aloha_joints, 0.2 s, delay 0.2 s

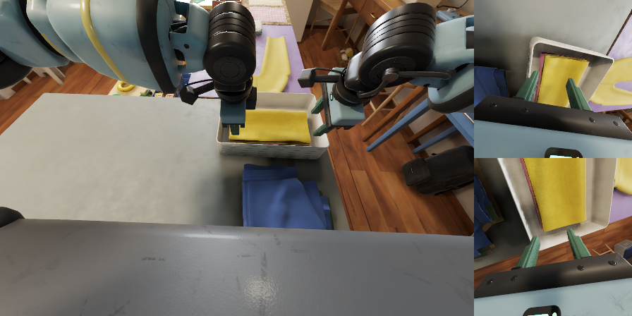R joints 139 47 -103 120 -96 79 -17, 501 -197 126, 30 0 -95, 95 1 30, 53. L joints 136 17 -99 106 86 -81 -1, 499 17 123, 29 -2 -96, 96 1 29, 54. Torso joints 347. Base. Camera 202 2 432, 51 2 -86, 4 -100 0
[2.376, 0.302, -1.726, 1.845, 1.500, -1.406, -0.014, 0.49, 2.432, 0.826, -1.799, 2.098, -1.675, 1.378, -0.301, 0.48, 0.347, 0.000, 0.000, 0.000]

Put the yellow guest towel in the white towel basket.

[2.425, 0.390, -1.623, 1.842, 1.721, -1.525, -0.119, 1.00, 2.511, 0.863, -1.722, 2.035, -1.417, 1.536, -0.418, 1.00, 0.347, 0.000, 0.000, 0.000]
